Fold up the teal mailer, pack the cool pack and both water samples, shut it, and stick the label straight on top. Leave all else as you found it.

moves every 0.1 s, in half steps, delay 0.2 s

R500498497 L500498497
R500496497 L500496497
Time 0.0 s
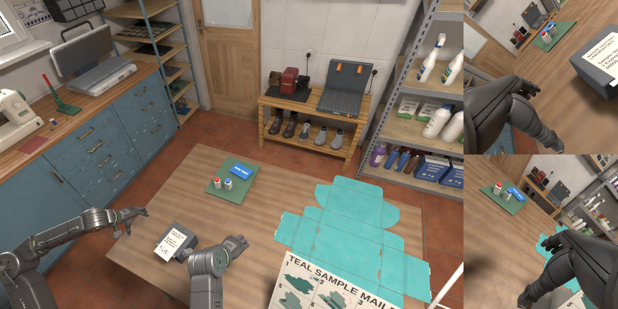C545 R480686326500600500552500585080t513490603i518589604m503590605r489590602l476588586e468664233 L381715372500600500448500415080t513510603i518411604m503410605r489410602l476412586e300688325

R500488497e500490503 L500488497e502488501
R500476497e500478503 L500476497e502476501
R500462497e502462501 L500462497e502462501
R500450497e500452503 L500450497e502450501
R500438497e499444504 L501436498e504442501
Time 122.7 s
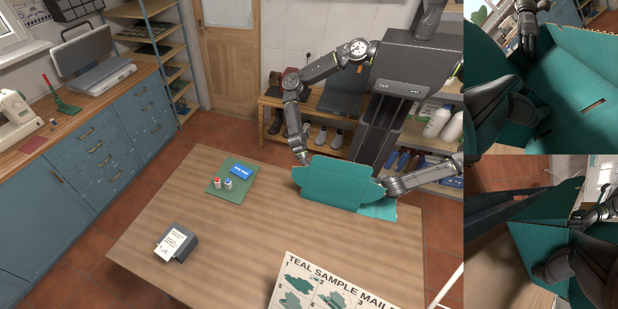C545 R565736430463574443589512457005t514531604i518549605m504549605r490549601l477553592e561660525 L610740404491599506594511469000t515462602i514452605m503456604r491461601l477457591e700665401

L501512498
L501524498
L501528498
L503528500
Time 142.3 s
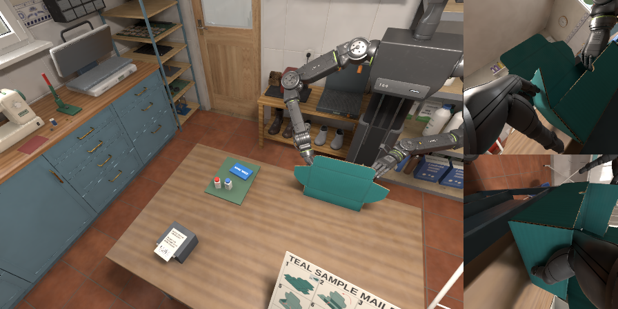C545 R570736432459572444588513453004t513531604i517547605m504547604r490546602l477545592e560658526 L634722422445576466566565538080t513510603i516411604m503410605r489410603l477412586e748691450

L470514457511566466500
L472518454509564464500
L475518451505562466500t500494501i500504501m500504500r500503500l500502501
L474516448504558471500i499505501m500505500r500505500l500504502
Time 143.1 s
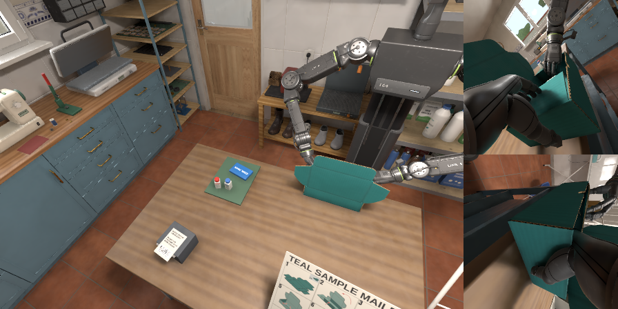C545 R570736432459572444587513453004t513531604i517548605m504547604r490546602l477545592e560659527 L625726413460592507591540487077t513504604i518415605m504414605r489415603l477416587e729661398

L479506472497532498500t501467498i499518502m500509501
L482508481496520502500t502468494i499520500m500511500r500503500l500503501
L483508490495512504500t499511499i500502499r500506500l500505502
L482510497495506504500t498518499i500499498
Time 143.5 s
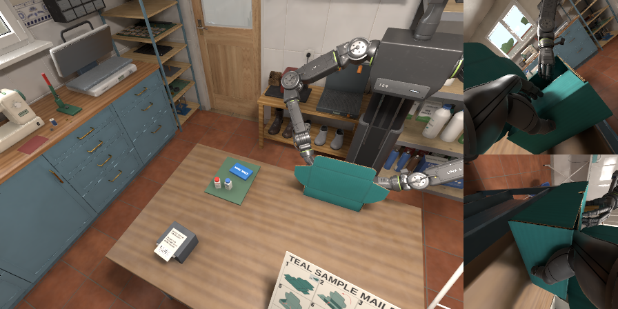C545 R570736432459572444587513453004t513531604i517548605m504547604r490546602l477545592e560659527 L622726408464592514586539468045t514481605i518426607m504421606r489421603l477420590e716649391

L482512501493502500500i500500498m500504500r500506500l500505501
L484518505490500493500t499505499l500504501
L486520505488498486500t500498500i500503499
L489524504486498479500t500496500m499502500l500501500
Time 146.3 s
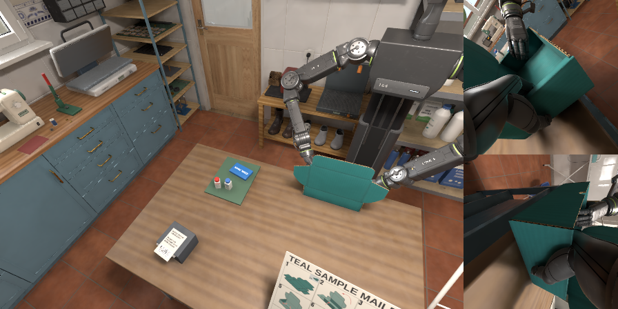C545 R570736433459572444587513453004t513531604i517548605m504548604r490546602l477545592e560659527 L622736406497600493591500460021t513473603i518440605m503439605r490439602l477442592e688634392

L502498497t501479492i499520494m500510497r500503500
Lt501478491i500519493r500503500l500502500
hold
Lt502477490i500518493m501507498r500503499
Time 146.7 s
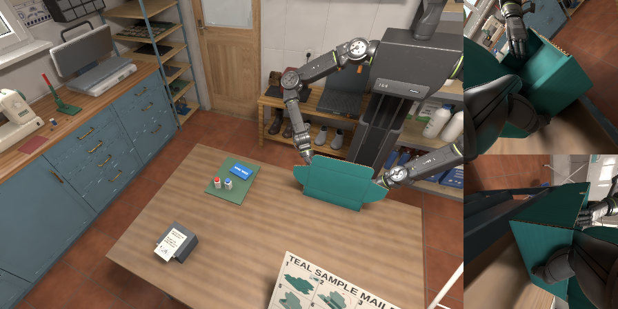C545 R570736433460572444587512453004t513531604i517548605m504548604r490546602l477545592e560658527 L623736406497600493592500460014t513471603i517445605m503444604r490442602l477445591e689633392

Lt502477490m500506498r500503499l500502500
Lt502477489i498515494m500506498
Lt502477489i498514495
L496498502496502502500t502480491i499512496m500504499l500502500
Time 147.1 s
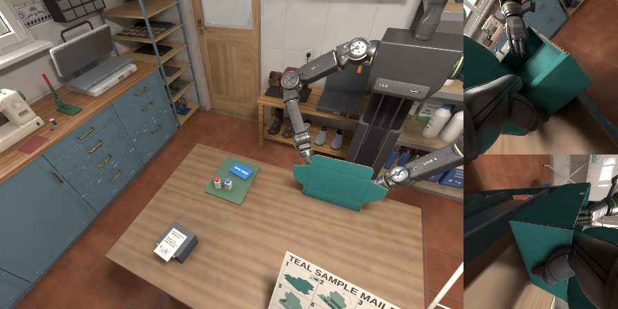C545 R570736433460572444588513453004t513531604i517548605m504547604r490546602l477545592e560658527 L623736405497600493592500460004t513468602i518452603m504449603r490446601l477446592e689633392

L496500502481502508500t501484494i501510497m500502500r500500501l500501500
L496502502465502516500t501488496i501508497
L496502502452502521500t500490497i500506498m500501500l500501500
L497502500446502525500t500491497e552556497
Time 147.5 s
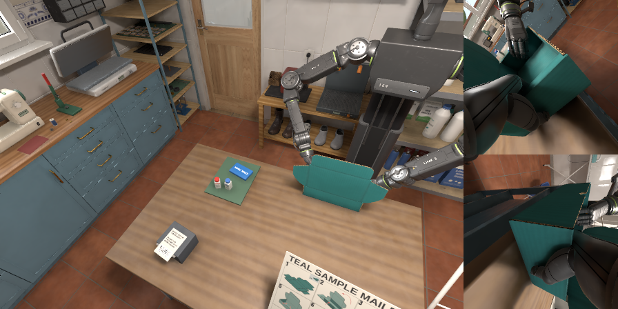C545 R570736433459572444587513453004t513531604i517548605m504547604r490546602l477545592e560658527 L623736405495599488591499459005t512468603i518452604m503450604r490446601l477448592e690633392

L496502499444502525500t500492497i499505498m500499500
L494504498444502525500t499493498i499504499
L494504498446502525500t499494498e546576515
L495508496450500523500i500505498m500501500
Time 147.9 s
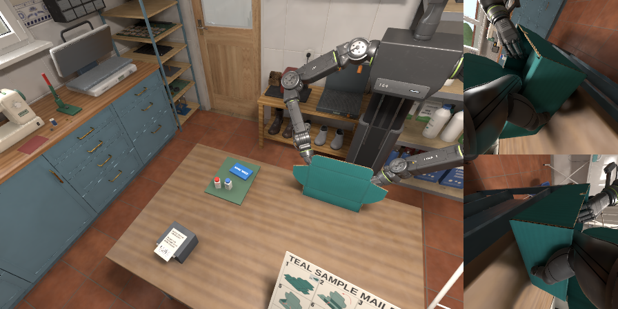C545 R570736433459572444587513453004t513531604i517548605m504547604r490546602l477545592e560659527 L623736405483591462591499458006t512469603i518452604m503449604r490446602l477449592e697641391

L497516498462500517500
L497524498474500511500
L497530498i500504499
L498536499
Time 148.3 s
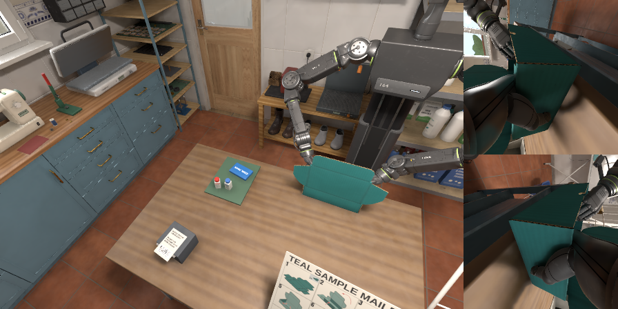C545 R570736433458572445587514452004t513531604i517548605m504547604r490546602l477545592e561659527 L622736404473577442591500458006t513470604i518452604m503450604r490446602l477449592e703651393

L500536497t501491497i499502499
Lt501491497
hold
R495504496500500500500 L494504495500500500500i500502500
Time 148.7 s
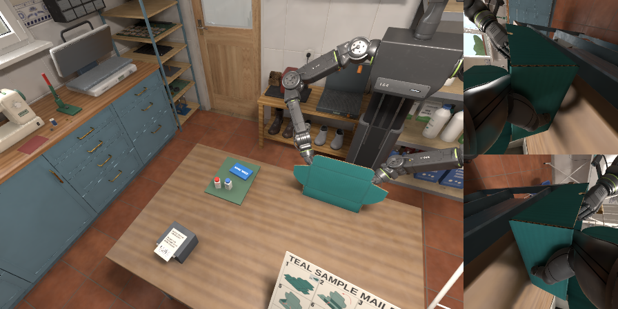C545 R570736433458572445587514452004t513531604i517548605m504547604r490546602l477545592e561659526 L622737404474576441591500459007t512471604i517453604m503450604r490446602l477449592e703653394

hold
hold
R497506498
hold
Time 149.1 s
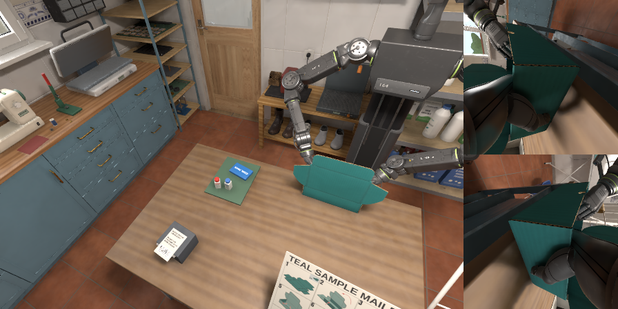C545 R569736432458572446586514452004t513531604i517548605m504548604r490546602l477545592e561660527 L622737404475578443591499459007t511471603i517452604m503450604r490446602l477449592e703652393

Rt502523490i500488495r500497499 Lt502489497i500503499
R501504498498498493500t501510496i500495498m500498499r500499500e499496494 L500508500t503480492i500508497m500503499r500502500l500501500
R498502496494498488500t500499500i500501500m500501500r500501500e499496494 L500512500t504472486i500513494m501506498r500503499
R496494495492500484500t500499500l500501500 L500516500t504472486i499513494l500502500
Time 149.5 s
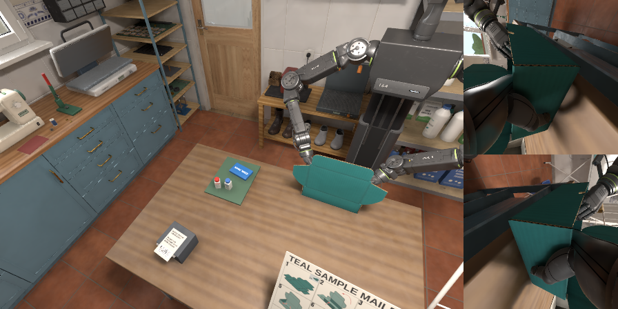C545 R569736432458572445586514452004t513531604i517548605m504548604r490546602l477545592e561659527 L621737404474577442591499459006t512470604i517452604m503450604r490446602l477449592e703653393

R495484496490502483500t500501500 L500518500t504472486i499514494r500503499
R501458508490500483500t500501500i500501500m500501500r500501500l500502500e499492532 L502520501r500501500
R509430524494500485500t500498499i500503500m500504500r500503500l499504500e486460542 Li499513494r500501500l500502500
R511412536499504484500t499491499i500509500m500509500r500507500l500514500e473430542 Lr500501500
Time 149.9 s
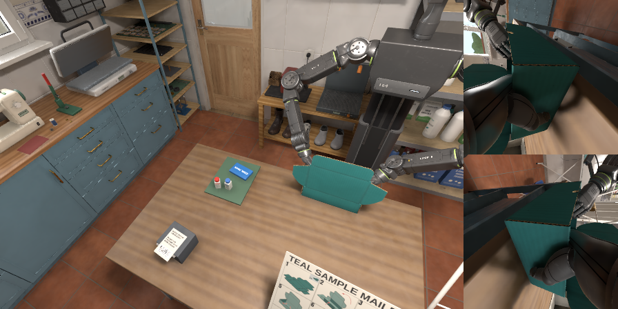C545 R568735432463573443587505451008t513528604i517549605m504549605r490548602l477547592e561659527 L621737404475577442592499460004t512469603i519453604m504452604r490450601l477451592e703653394

R509408542507510480500t499484499i500515500m500513500r500519500l501520499
R496422535518520466500t499482501i500518501m500514501r500520500l499517500
R480440527528530453500t500488501i500512501m500512501r500514500l500512500
R466456519535536444500i500506500 Lr500501500l501503499
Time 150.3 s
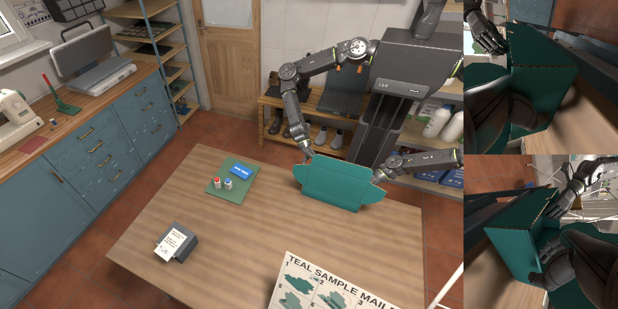C545 R569722437467575443586498448030t513517604i517561605m504560605r489561603l477563592e558650533 L621737404475578442591500459004t511469603i519453604m504452604r490450601l477451592e703653394

R456464515537540438500m500504500r500501500
R450468513539542435500
R450470513539544435500
R449470511539544435500
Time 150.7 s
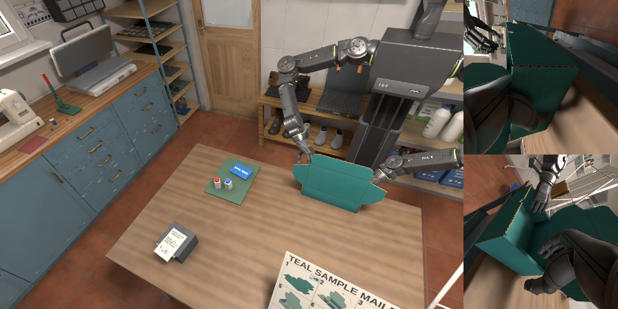C545 R564716441483591462571485432048t513509605i517570606m504569606r489570602l477572592e556644536 L621737404475578442591500459004t511469603i519454604m504452604r490450601l477452592e703653394

R449472511541544436500
R447474510541544436500e494494475
R448476506538544436500e493494470
R446478492534546438500
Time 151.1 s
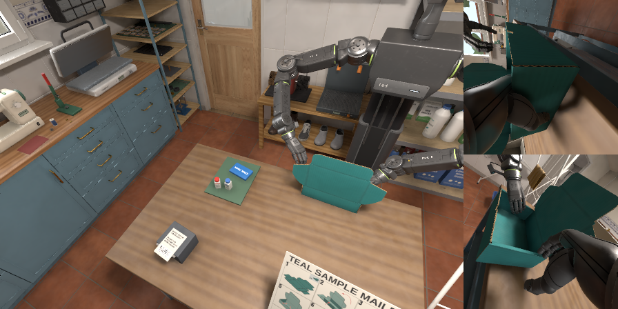C545 R557712444511598483546480414049t513508605i517570605m504570605r489570602l477572592e555642535 L621737404475578442591499459004t511469603i518454604m504452604r490450601l477452592e703653394

R446480475532546441500
R447486450527548445500
R449490429520548450500
R448494406517550455500
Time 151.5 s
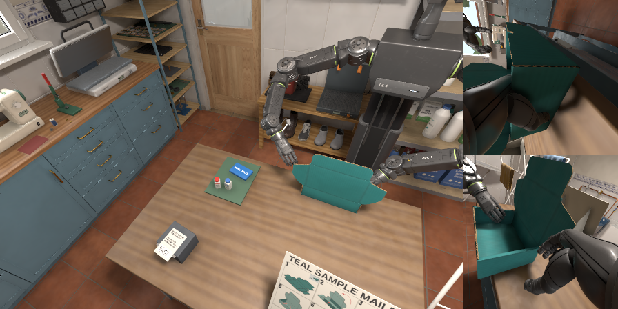C545 R550708443541591495518486403049t513508605i517570605m504570605r489570602l477572592e554642529 L621737404475578442591499459004t511469603i518454604m504452604r490450601l477452592e703653394

R447496385511552458500
R448500370509552462500
R451502365507552465500
R483506387504540468500
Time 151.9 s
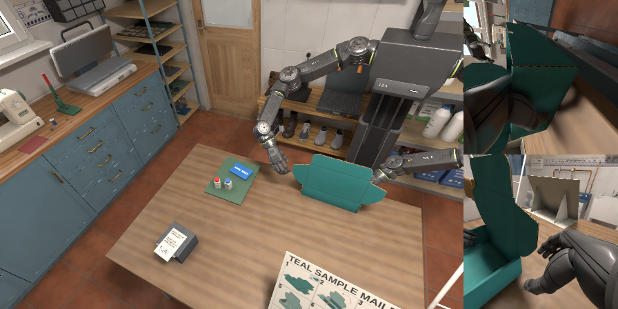C545 R542707429561578488489494401049t513508605i517570605m504570605r489570602l477572592e555647515 L621737404475578442591499459004t511469603i518454604m504452604r490450601l477452592e703653394

R524510418500526473500e539534429
R553512453497514478500e522536491
R563512480496508482500e506536532
R557508508495506486500
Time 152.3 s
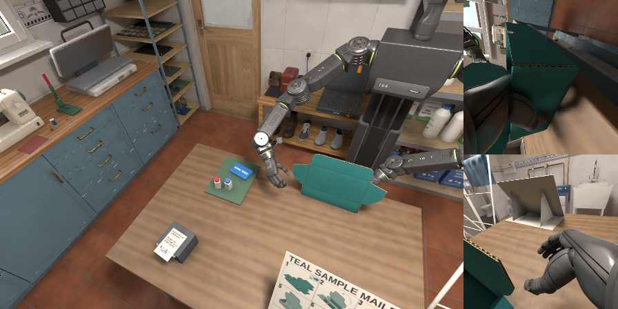C545 R540707411571566476469500405049t513509605i517570605m504570605r489570602l477572592e562652494 L621737404475578442591500459004t511469603i518453604m504452604r490450601l477452592e703653394

R547504531496506489500
R543502545494508491500
R544500551496512489500t500501500i500499500m500499500r500499500l500499500
R552502544494514488500
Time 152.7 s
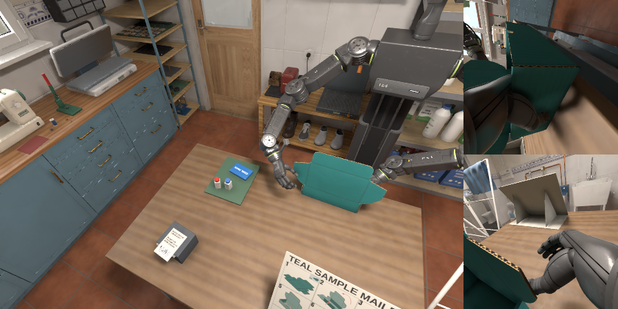C545 R548708412575560472465500406048t513509605i517570605m504570605r489570602l477572592e561657502 L621737404475578442591500459004t511469603i518453604m504452604r490450601l477451592e703653394

R557500531494516485500
R560502513494514485500
R557500498495510486500t501501500i500498500m500498500r500498500l500499500
R551500489496506489500t501503500i500495500m500495500r500495500l500496500
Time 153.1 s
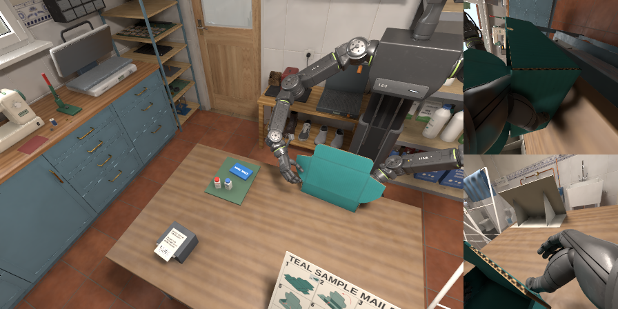C545 R555708418576555465458500409044t512512605i517569605m504569605r489570602l477571592e560658516 L620737404474577442591500458004t511469603i518453604m504451604r490450601l477450592e703653394

R546502485496504492500t501503500i500494500m500493500r500493500l500494500
R540502483496502492500t501504500i500490500m500489500r500489500l500490500
R535502484t500503500i500495500m500495500r500494500l500491500
R529502484496500495500t500502501i500494500m500494500r500494500l500496500
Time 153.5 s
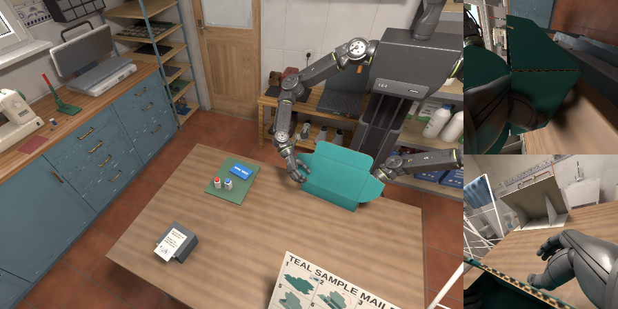C545 R562708417577550461455500411032t512519604i517564605m504563605r489564603l477566592e561660520 L620737405473577442591500458004t510469603i519453604m504451604r490449601l477449592e703653394

R524502485t500501500i500498500m500499500l500497500
R524504485t501509498i500492499m500495499
R525506484t502517494i500488497m500493498r500493500l500493500
R523506482t502521491i500486495m500491497
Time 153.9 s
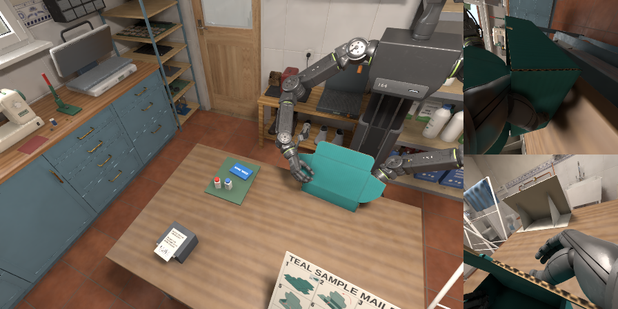C545 R566707415579547460455500411019t513525604i517557606m504557606r489557603l477559592e562661519 L620737404473577442591500458004t510469603i519453604m504451604r490449601l477450592e704653394

R523506482t502521490i500486495m500491497r500493499l500494500
R520508483t501512493i500490496l500496500
R522508481t500503499i499494498m500498500r500497500l500496500
R522510481t499494503i499497500m500501502r500497500l500497500
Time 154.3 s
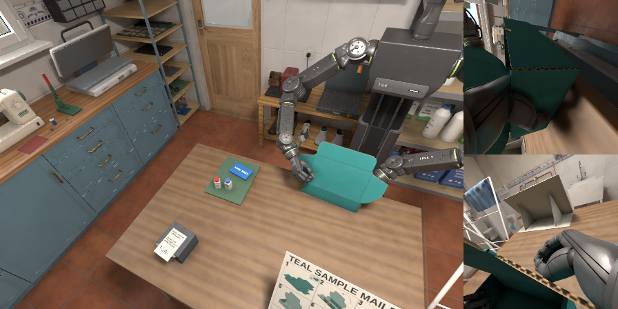C545 R567707414579546461456500410000t514544598i518548604m504547602r489549602l477552592e562662518 L621737404474577442591500459004t511469603i518454604m504452604r490450601l477451592e704653394

R522510481t499487505i500501501m500503502r500497500l500497500
Rm500502502r500497500
Rt499491503i500499501l500498500
Rt500502499i500494499m500497500
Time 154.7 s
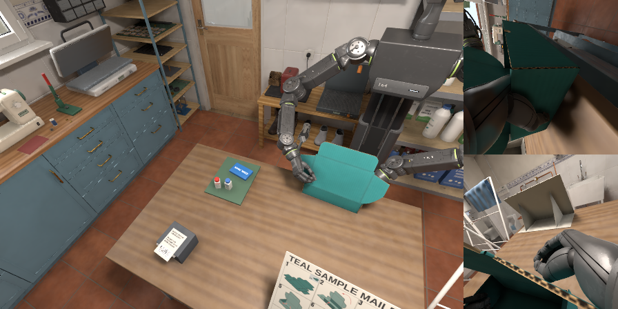C545 R568707413580546461456500410000t514539601i518549605m504548604r489546602l477548592e562662517 L621737404474577442591500459004t511470604i518454604m504453603r490451601l477452592e704653394

Rt501514493i499488496m500494498r500499500l500499500
Rt503522488i499484493m500491496r500499500l500498500
Rt502514493i499488495m500495498r500498500
Rt500503498i499493497m500499499
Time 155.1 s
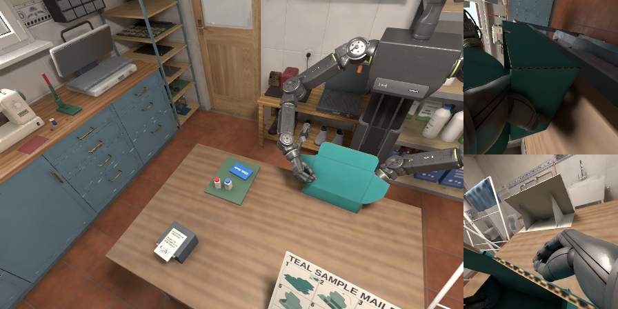C545 R568707412580546461456500410000t514542600i518547605m503545604r489544602l477546592e562662517 L621737404474577442591500459004t511470604i518454604m504453603r490451601l477453592e704653394

Rt499494502i499497500m500502502
Rt499490503i500499501
Ri500498500m500502501
Rt499493502i500497499m500501500
